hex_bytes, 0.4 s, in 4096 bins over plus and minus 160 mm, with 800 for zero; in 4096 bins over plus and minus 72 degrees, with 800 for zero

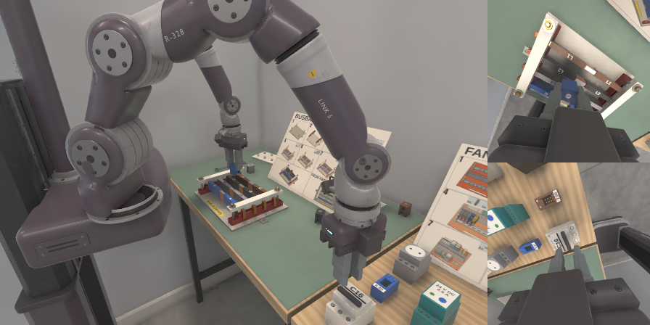R 166 374 363, 0 100 1, -93 1 -36, 21. L -54 374 888, 1 100 1, 81 0 -59, 28. Base. Camera 1361, -2 38 92, 100 6 0

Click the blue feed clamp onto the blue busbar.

8057FE803800800800C734CF8778C38027FFA1BFF4800800800
